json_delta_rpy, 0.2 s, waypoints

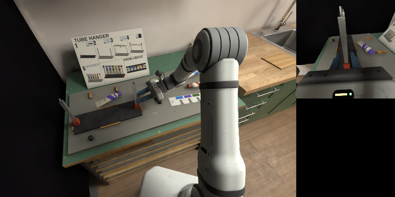R 430 334 97, -53 79 -30, 83 56 0, 32. Base. Head 14 49. Camera -1 169 623, 64 16 -75, 24 -97 0

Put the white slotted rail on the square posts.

{"arm": {"position": {"x": 32.2, "y": -45.8, "z": 12.2}, "rotation": {"roll": -0.5, "pitch": -0.3, "yaw": -0.2}, "grip": 0.76}, "base": {"forward": -0.9, "left": 0.0, "turn_left": 0.0}}
